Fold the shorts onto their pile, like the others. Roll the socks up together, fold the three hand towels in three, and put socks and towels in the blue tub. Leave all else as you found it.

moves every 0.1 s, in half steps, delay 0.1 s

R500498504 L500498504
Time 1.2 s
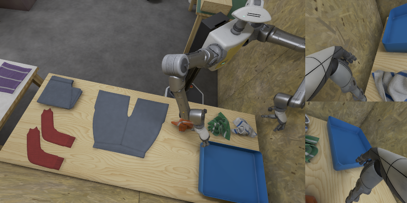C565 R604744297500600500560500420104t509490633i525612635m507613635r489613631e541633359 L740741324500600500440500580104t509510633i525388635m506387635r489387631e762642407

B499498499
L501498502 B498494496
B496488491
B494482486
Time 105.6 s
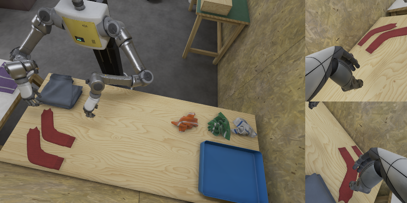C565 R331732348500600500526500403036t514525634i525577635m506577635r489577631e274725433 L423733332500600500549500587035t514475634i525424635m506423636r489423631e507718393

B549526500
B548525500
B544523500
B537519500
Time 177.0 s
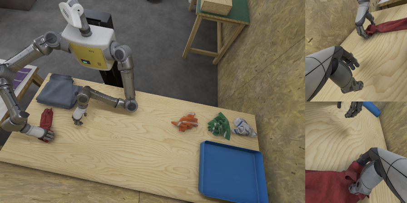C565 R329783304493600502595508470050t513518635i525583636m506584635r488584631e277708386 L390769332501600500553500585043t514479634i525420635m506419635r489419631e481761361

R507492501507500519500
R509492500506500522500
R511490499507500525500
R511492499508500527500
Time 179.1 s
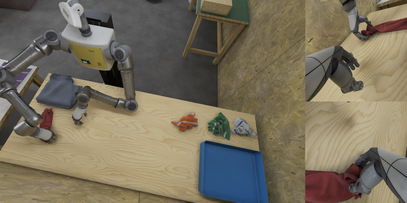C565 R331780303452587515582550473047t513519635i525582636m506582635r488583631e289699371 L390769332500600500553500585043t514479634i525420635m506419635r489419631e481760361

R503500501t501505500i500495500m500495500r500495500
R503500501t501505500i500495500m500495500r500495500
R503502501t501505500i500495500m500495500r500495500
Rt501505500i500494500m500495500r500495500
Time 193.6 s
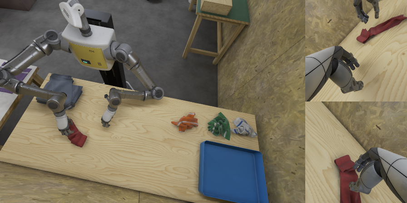C565 R379762311499600501518501402040t514523634i525579635m507579635r489579632e293695368 L441769329500600500553500585043t514479634i525420635m506419635r489419631e530751383

R523502478506466504500e521482484
R524502476506468504500e525480482
R524508476506468504500e531482477
R526508475504466505500
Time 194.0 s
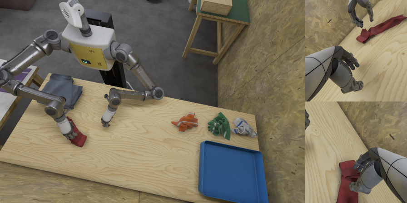C565 R384763305495600505542507409040t514523634i525579635m507579635r489579632e297691365 L441769329500600500553500585043t514479634i525420635m506419635r489419631e530751383

R526510475505466506500
R524512476507466506500
R524510476506466504500
R524512476504466505500
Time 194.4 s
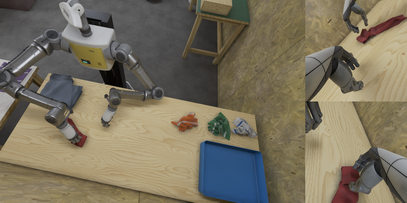C565 R389766300489599508563513423040t514523634i525579635m507579635r489579632e305687360 L441769329500600500553500585043t514479634i525420635m506419635r489419631e530751383

R523512478504466505500
R521514479505466506500
R517512481505466506500
R517512483504466505500
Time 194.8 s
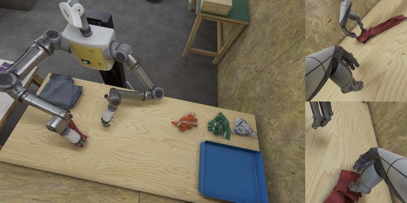C565 R394769295483598509579519442040t514523634i525579635m507579635r489579632e315685356 L441769329500600500553500585043t514479634i525420635m506419635r489419631e530751383

R515512489504466505500
R510514493505468506500e544516486
R507514497506470508500
R505516497508474512500
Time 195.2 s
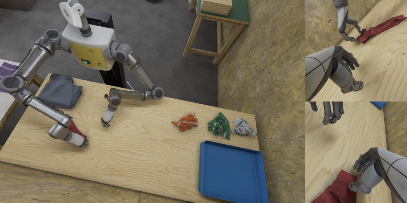C565 R397773292477597508590525464040t514523634i525579635m507579635r489579632e324688352 L441769329500600500553500585043t514479634i525420635m506419635r489419631e530751383

R503528501509484520500
R503536501509494529500
R501532502506498528500
R501520502503500521500
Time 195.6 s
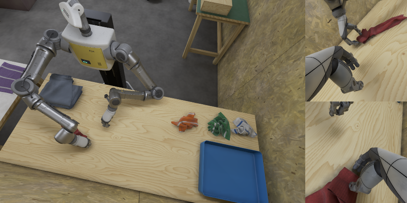C565 R397779291461591512588541476040t514523634i525579635m507579635r489579632e336692350 L441769329500600500553500585043t514479634i525420635m506419635r489419631e530751384

R497508504501500511500
R497500504
hold
hold
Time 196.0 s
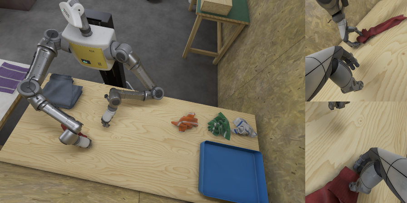C565 R397781292455588513585547476040t514523634i525579635m507579635r489579632e342693349 L441769329500600500553500585043t514479634i525420635m506419635r489419631e530751384

R497498504500502500500t500502500i500499500m500499500r500498500
R495500504t501505500i500496500m500495500r500495500
R494500505r500495500
R494502505499500498500t501504500i500496500m500495500r500495500
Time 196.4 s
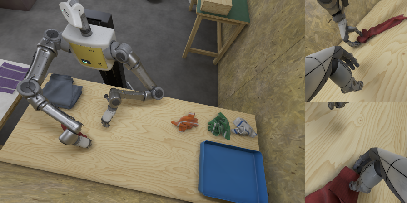C565 R397781292455588513585547476034t514526634i525576635m507576635r489576632e342693349 L441769329500600500553500585043t514479634i525420635m506419635r489419631e530751384

Rt501504500i500496500m500495500r500495500
R495502504499500498500i500496500r500495500
Rt501504500i500496500m500495500r500494500
R495502503499500498500t501504500i500496500m500495500r500494500
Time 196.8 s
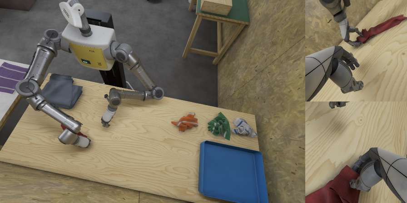C565 R396782292456589513585546475025t515530634i525571635m507571635r489570632e340693349 L441769329500600500553500585043t514479634i525420635m506419635r489419631e530751384

R495500503i500496500m500495500r500494500
R495500504499500498500t501504500i500496500m500495500r500494500
R495500504498500496500t501504500i500496500m500495500r500494500
R493502503498500496500t501504500i500495500m500495500r500494500
